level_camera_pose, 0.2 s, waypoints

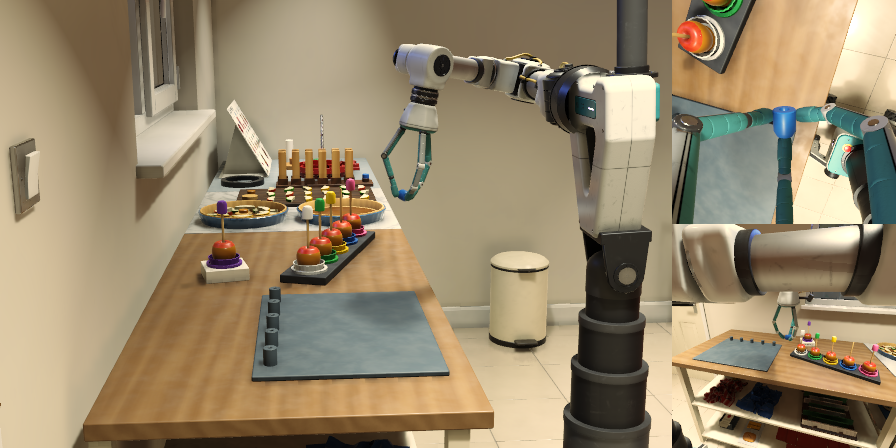R 148 375 1962, -19 98 -3, 95 18 -27, 24, tips 0 -18 199, 17 10 200, -15 10 199. Base. Camera 1379, 0 22 98, 100 1 0
R537594740481598497595518473024t500500500i500500500m500500500 B500500500

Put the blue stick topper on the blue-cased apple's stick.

R534591747469595496585527455010t500505499i493495498m503498499
